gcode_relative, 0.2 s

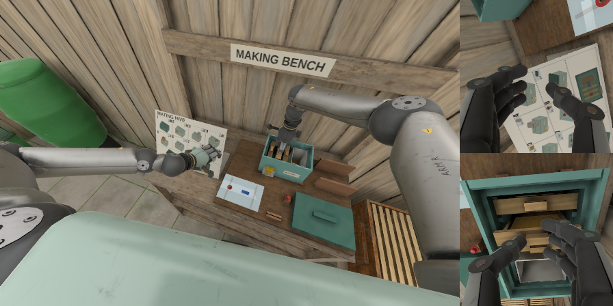R 653 -145 180, 1 -2 -100, 99 -16 1, 28, tips 0 -22 145, 23 15 146, 0 24 147, -23 16 146. L 496 173 225, 67 -31 -67, -49 49 -72, 25, tips 0 22 145, 23 -21 147, 0 -21 147, -23 -21 147. Base. Head 12 54. Camera 127 16 804, 57 12 -81, 20 -98 0

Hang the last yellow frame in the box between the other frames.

T1 G91 G1 X-0.1 Y-0.2 Z-0.5 A0.0 B0.0 C0.0 S13.4
T1 M100 (middle) 0.0 -1.2 0.4
T2 G91 G1 X0.0 Y0.0 Z0.0 A0.0 B0.0 C0.0 S25.5
